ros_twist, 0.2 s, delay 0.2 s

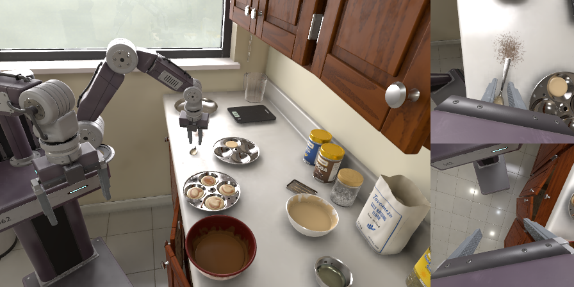R 404 45 172, 0 0 -100, 0 100 0, 110. L 179 567 28, -17 20 -97, 75 66 0, 28. Camera 928 -41 652, -60 58 -55, 67 74 5

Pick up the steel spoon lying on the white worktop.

right_twist: {linear: {x: 0.000, y: 0.000, z: 0.000}, angular: {x: 0.00, y: 0.00, z: 0.00}}
right_gripper: {position: 0.110}
left_twist: {linear: {x: -0.002, y: -0.002, z: -0.026}, angular: {x: 0.00, y: 0.00, z: 0.00}}
left_gripper: {position: 0.028}
